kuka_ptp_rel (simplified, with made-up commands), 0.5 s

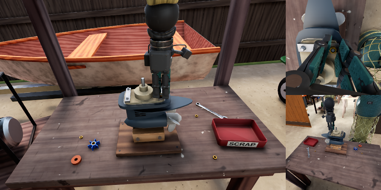R joints 140 12 2 113 -21 -29 106, 681 -283 261, 0 1 -100, -100 5 0, 19. Torso joints 704. Base. Camera 236 -331 553, 80 20 -56, 20 -98 -7

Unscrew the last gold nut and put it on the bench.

PTP_REL {A1 -0.58, A2 -4.93, A3 -3.63, A4 -0.07, A5 13.19, A6 1.98, A7 20.21}
GRIP(0.0)
